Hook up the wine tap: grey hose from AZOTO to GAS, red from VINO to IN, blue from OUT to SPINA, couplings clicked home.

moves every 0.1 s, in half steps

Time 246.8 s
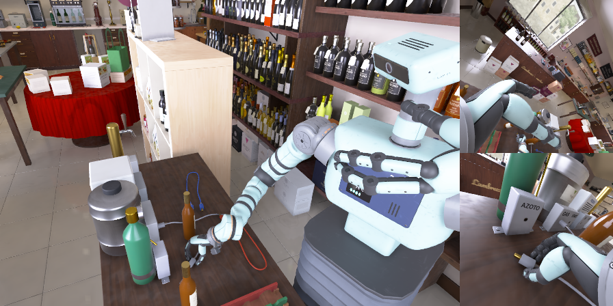C530 R473707412477594476415492552023t513521604i518556605m504557605e539662476 L540536314451504587578458545081t513510603i518411604m503411605e634574275

Rt500504500i500497500m500496500
Rt500504500i500496500m500496500
Rt500504500i500495500m500496500
Rt500499500i500501500m500496500
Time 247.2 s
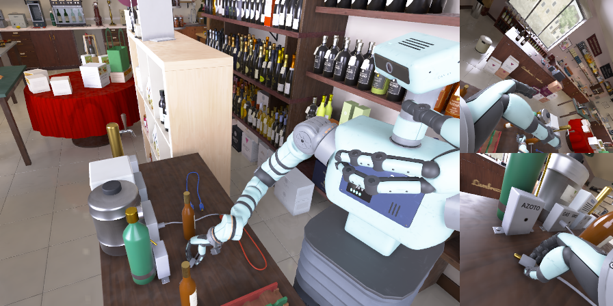C530 R473707412476594476415492552016t513524605i518552605m504553605e539662476 L540535314451504587578458545081t513510603i518411604m503411605e634574275

Rm500496501
Rm500496501
Rm500495500
R502502501m500494500
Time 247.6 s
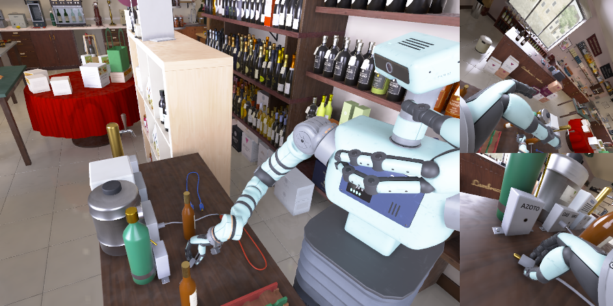C530 R473706412476594476415492552016t513523605i518553605m504550606e539662476 L540535314451504587578458545081t513510603i518411604m503411605e634574275

R502500501500502500500m500494499
R502490501500504500500t500506499i500497499m500498499
R500482500497508501500t501513497i500494498m500498498e502504492
R498480499498520504500t501514496i500493498m500497498e506512477
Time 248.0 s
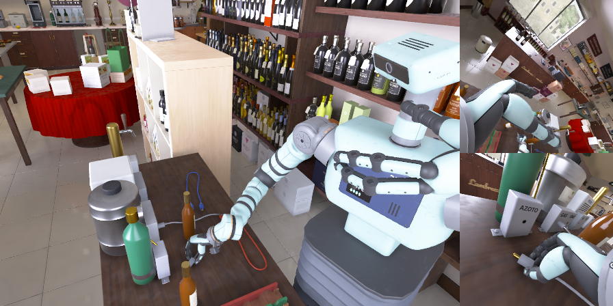C530 R473705412475594477417492555012t513525604i518552605m504548605e540662475 L540536314451504587578458545081t513510603i518411604m503411605e634574275

R495484497498530504500t500509498i499495499m500496498
R487482499498532504500i499494499m500495498
R483478499497534501500
R482478501497534497500t500509497i500494498
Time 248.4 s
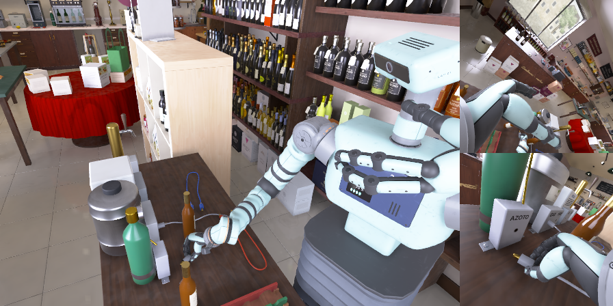C530 R470701412469593482433492574011t513526604i517551605m504548605e542668463 L540535314451504587578458545081t513510603i518411604m503411605e634574275

R484478501497534497500t501511497i500493498m500495498
R484480501497534497500t501513496i500493497
R484484501496532494500i500492497e491506439
R483486503496530494500t501515495i499491497m500494497e488500446
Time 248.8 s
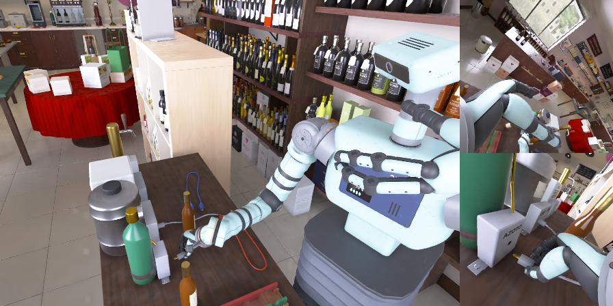C530 R466697412469594487454497589011t513526604i518550605m503547605e542670449 L540536314451504587578458545081t513510603i518411604m503411605e634574275

R485488504495526496500t500510497i499494498m500495498e490498449
R493492501497516497500e495498469
Ri500494498
hold
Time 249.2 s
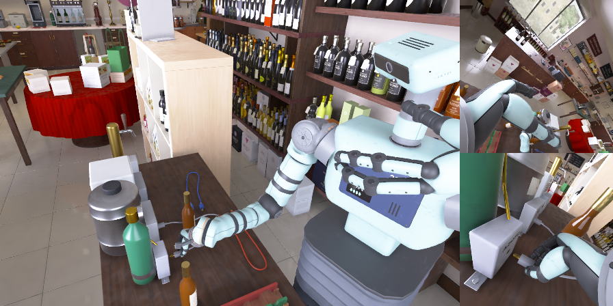C530 R463696412470595490466499594011t513526604i517551605m503547605e541670442 L540536314451504587578458545081t513510603i518411604m503411605e634574275

hold
R496494498
R492490494
R492492494
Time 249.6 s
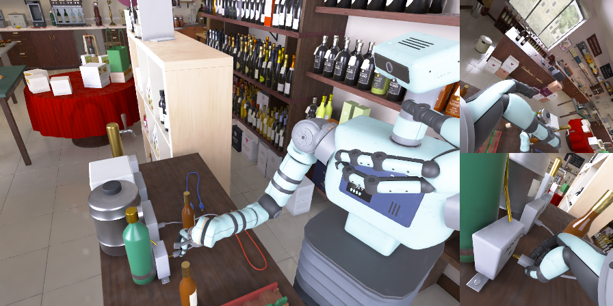C530 R462695411470595490465499594011t513526604i518551605m503547605e540670441 L540535314451504587578458545081t513510603i518411604m503411605e634574275

R493498497
R494498499
R494496499499500502500
R495500497496498509500
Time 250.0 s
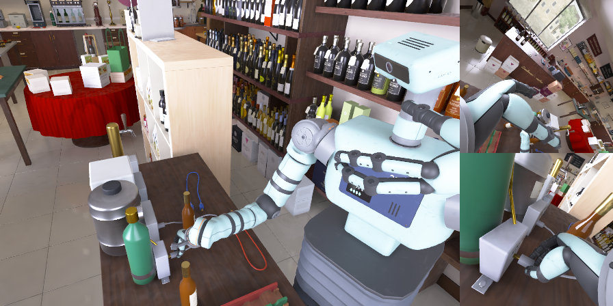C530 R461695411470595489466499594011t513526604i518551605m503547605e538669440 L540536314451504587578458545081t513510603i518411604m503411605e634574275

R495502497493496515500e510504511
R496500498496496509500
R498498499498498504500t501511497i500493498m501495498
Rt501513496i500492497
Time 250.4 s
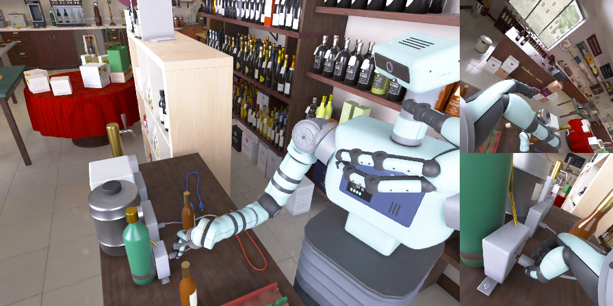C530 R460696410464592486463500593011t512526604i518551605m503547605e540670442 L540535314451504587578458545081t513510603i518411604m503411605e634574275

R500498500t501514496i499491497m501494498
hold
hold
Rm500494497
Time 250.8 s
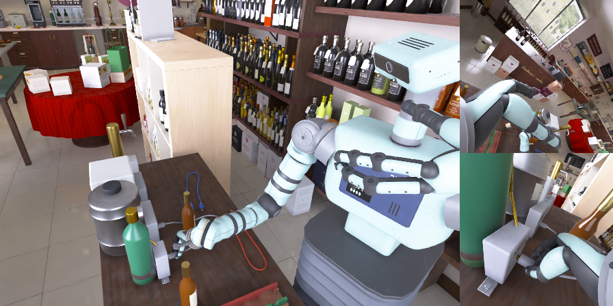C530 R459696410463592486463500593010t513526604i517551605m504547606e540670442 L540536314451504587578458545081t513510603i518411604m503411605e634574275

R500498500t501520493i500487495m500492496
R496498498t501515495i500490496m500494497
R490496493t501516495i500489496m501494497
R481498484t502518493i500488495m501493496
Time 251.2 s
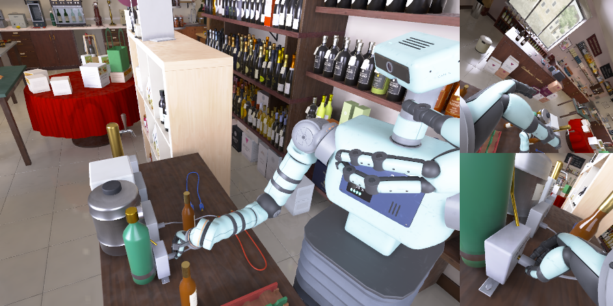C530 R459696410463592486463499593010t512526604i517550605m503547606e539669441 L540535314451504587578458545081t513510603i518411604m503411605e634574275

R478500481t502521492i500486495m501492496
R485498484t503522491
Ri499486495
hold
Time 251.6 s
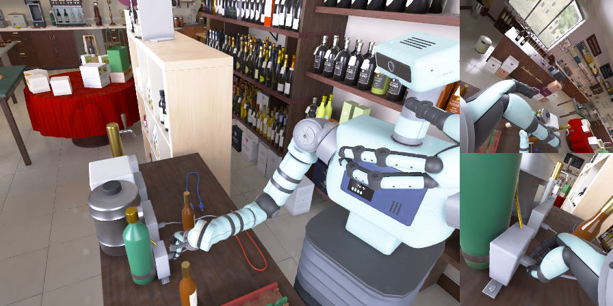C530 R458696409464592487464499593010t511528604i518552605m502549606e537669440 L541535315451504587579458546081t513510603i518411604m503411605e634574275

hold
R496498498
R505498509
R505498509
